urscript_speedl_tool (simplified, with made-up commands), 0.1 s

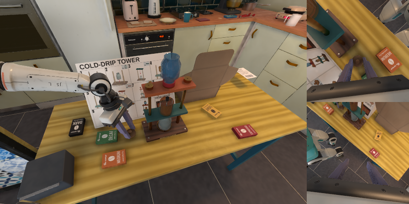R 371 230 142, -15 98 14, 68 0 73, 72. L -106 494 293, 24 97 -8, -32 0 -95, 38. Base. Head 8 46. Camera 522, 0 72 69, 100 0 0

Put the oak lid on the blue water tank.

right: speedl(in_tool([0.000, 0.000, 0.000, 0.00, 0.00, 0.00]), a=5)
right: rq_move(111)
left: speedl(in_tool([0.000, 0.000, 0.000, 0.00, 0.00, 0.00]), a=5)
left: rq_move(229)
set_base([0.000, 0.000, 0.00])
set_head([0.00, 0.00])
